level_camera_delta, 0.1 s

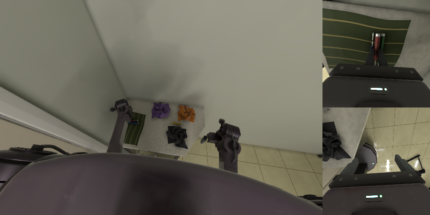R 319 693 176, 0 100 0, 99 0 -15, 110. L -249 769 380, 0 100 0, 14 0 99, 13. Base. Head 9 57. Camera 1597, 0 84 54, 100 0 0

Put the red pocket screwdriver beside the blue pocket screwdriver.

R500500500 L500500500500500500515 B500500500
